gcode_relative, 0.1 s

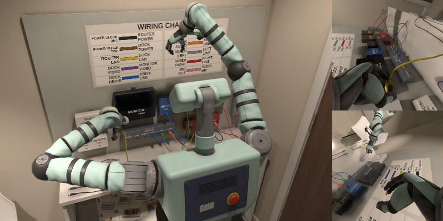R 525 -80 620, 45 -30 -84, 28 94 -19, 31, tips 13 17 105, 17 61 105, 4 61 105. L 504 221 282, 63 25 -74, -37 93 0, 4, tips 16 -27 91, 15 -50 93, 6 -38 53. Base. Camera -511 346 921, 82 -30 -48, -34 -94 1

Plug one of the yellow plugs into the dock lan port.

T2 G91 G1 X4.2 Y-14.9 Z-13.1 A0.0 B0.5 C-2.3 S0.0
